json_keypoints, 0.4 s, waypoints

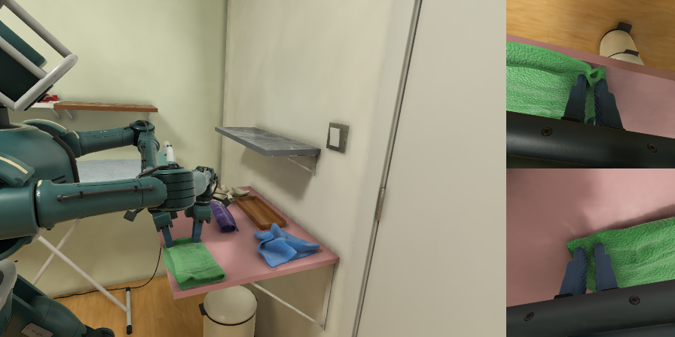R 466 85 19, -12 -1 -99, 0 -100 0, 11. L 380 80 20, 23 0 -97, 0 100 0, 12. Base. Camera 265 -758 490, 41 88 -26, 91 -40 7
{"right": {"points": [480.0, 86.0, 138.6, 466.2, 101.1, 19.3, 466.2, 69.8, 19.5]}, "left": {"points": [352.4, 80.1, 136.9, 380.6, 95.6, 20.2, 380.4, 63.9, 20.3]}, "base": [0.0, 0.0, 0.000]}

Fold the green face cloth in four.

{"right": {"points": [480.9, 81.6, 136.5, 466.9, 94.6, 17.2, 467.0, 67.2, 17.4]}, "left": {"points": [353.6, 76.2, 135.1, 380.6, 89.6, 18.2, 380.5, 61.9, 18.3]}, "base": [0.0, 0.1, 0.000]}
